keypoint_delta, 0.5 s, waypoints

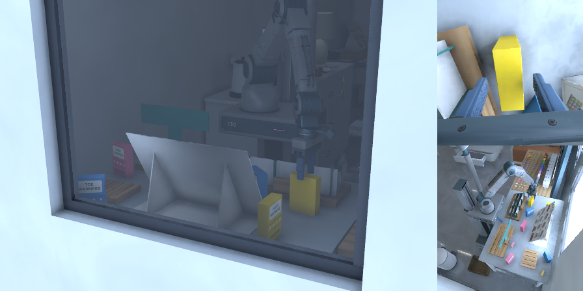R 270 594 1662, 0 100 0, -59 0 -80, 60. Base. Camera 1507, 0 29 96, 100 1 0

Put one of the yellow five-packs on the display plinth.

R500518501501499500501499500 B500500500
